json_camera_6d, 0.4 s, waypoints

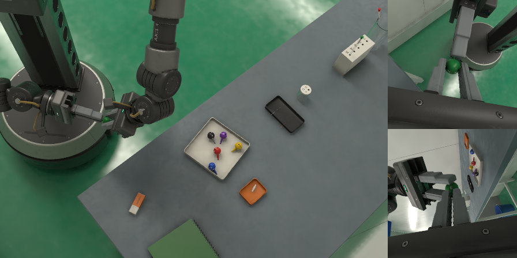R -266 -33 1210, 96 28 4, -16 40 90, 5. L -236 -23 1206, -68 15 72, 23 -89 41, 22. Camera 1246, 7 -41 -91
{"right": {"position": [-0.266, -0.033, 1.210], "rotation": [-0.233, 0.874, -0.428, -0.157, 0.400, 0.903], "gripper": 0.005}, "left": {"position": [-0.236, -0.023, 1.206], "rotation": [-0.696, -0.439, -0.568, 0.227, -0.885, 0.406], "gripper": 0.022}}

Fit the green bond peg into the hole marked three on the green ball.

{"right": {"position": [-0.267, -0.033, 1.211], "rotation": [-0.232, 0.874, -0.428, -0.157, 0.400, 0.903], "gripper": 0.018}, "left": {"position": [-0.236, -0.022, 1.206], "rotation": [-0.697, -0.438, -0.568, 0.226, -0.885, 0.406], "gripper": 0.000}}
